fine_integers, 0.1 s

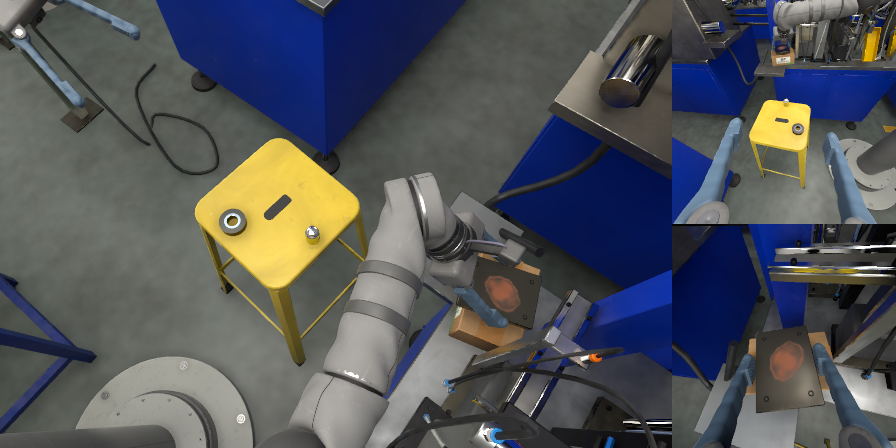R 749 -342 833, 30 -62 -72, -90 -44 0, 89. L 535 330 965, 26 -80 -55, -96 -18 -20, 124. Camera 434 -286 1541, 27 27 -92, 71 -71 0
74875,-34209,83289,22035,-13765,8860,8913,53535,32980,96546,17716,-16414,11398,12400

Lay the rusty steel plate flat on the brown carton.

74458,-34251,83079,22021,-13762,8882,7926,53495,32985,96568,17710,-16414,11402,12400
